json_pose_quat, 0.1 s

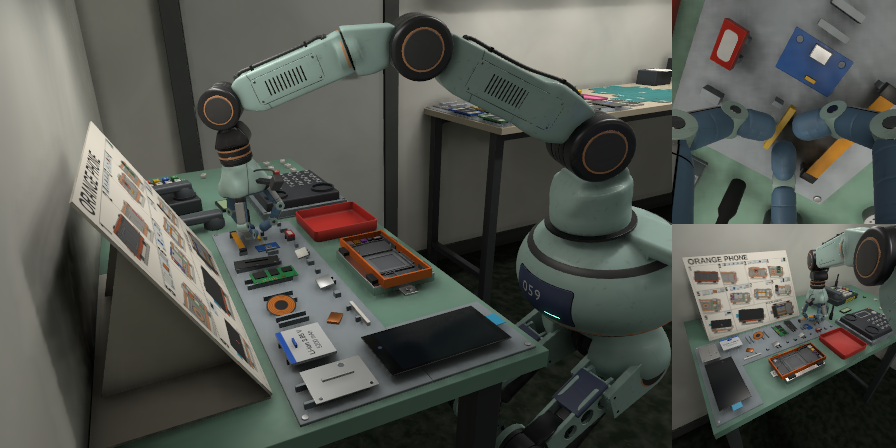R 559 -216 13, -14 -1 -99, 99 1 -14, 15, tips 0 -15 132, 13 8 133, -13 7 133. Base. Camera 739 673 394, -33 -86 -38, -92 38 -4
{"arm": {"position": [0.559, -0.216, 0.013], "rotation": [0.049, -0.700, -0.710, 0.053], "gripper": 0.015, "thumb": [0.000, -0.015, 0.132], "index": [0.013, 0.008, 0.133], "middle": [-0.013, 0.007, 0.133]}, "base": [0.000, 0.000, 0.000]}

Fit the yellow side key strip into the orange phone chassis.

{"arm": {"position": [0.559, -0.215, 0.006], "index": [0.014, 0.008, 0.133], "middle": [-0.014, 0.007, 0.133]}}
